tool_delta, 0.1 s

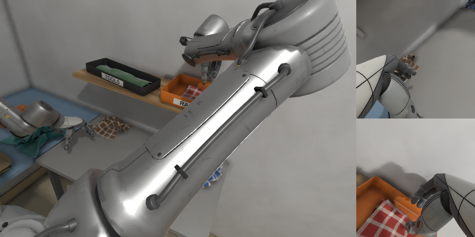R 149 296 730, 5 99 14, 38 -15 91, 38, tips 14 24 134, 25 77 135, 7 78 135, -12 78 131. L -359 648 678, 2 100 3, -54 4 -84, 104, tips 9 10 133, 25 -112 135, 6 -113 135, -11 -113 131. Base. Camera 752, 7 57 82, 99 -13 0

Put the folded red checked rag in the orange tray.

R499498491501499500501t500500500i500501500m500501500r500500500 L500500500t500500500i500500500m500500500r500500500
